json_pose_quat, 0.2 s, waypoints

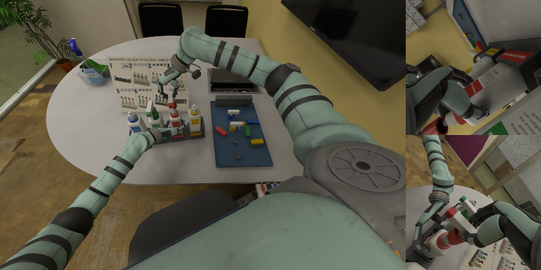R 540 -94 279, 0 0 -100, 23 97 0, 14, tips 13 26 104, 19 53 105, 6 53 105. L 527 -91 125, 83 -50 -24, 52 85 0, 50, tips 12 -8 105, 17 -71 105, 3 -71 105. Base. Head -24 53. Camera 103 -31 650, 49 -24 -84, -40 -92 3
{"right": {"position": [0.540, -0.094, 0.279], "rotation": [0.001, -0.116, -0.993, 0.000], "gripper": 0.014, "thumb": [0.013, 0.026, 0.104], "index": [0.019, 0.053, 0.105], "middle": [0.006, 0.053, 0.105]}, "left": {"position": [0.527, -0.091, 0.125], "rotation": [0.594, 0.213, 0.758, -0.165], "gripper": 0.050, "thumb": [0.012, -0.008, 0.105], "index": [0.017, -0.071, 0.105], "middle": [0.003, -0.071, 0.105]}, "base": [0.000, 0.000, 0.000], "head": [-0.414, 0.918]}

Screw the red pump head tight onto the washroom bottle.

{"right": {"position": [0.539, -0.095, 0.276], "rotation": [0.000, -0.107, -0.994, -0.004], "gripper": 0.000, "thumb": [0.013, 0.035, 0.101], "index": [0.019, 0.050, 0.104], "middle": [0.005, 0.049, 0.103]}, "left": {"position": [0.527, -0.091, 0.124], "rotation": [0.593, 0.214, 0.758, -0.166], "gripper": 0.035, "thumb": [0.016, -0.044, 0.095], "index": [0.017, -0.049, 0.102], "middle": [0.004, -0.055, 0.102]}}
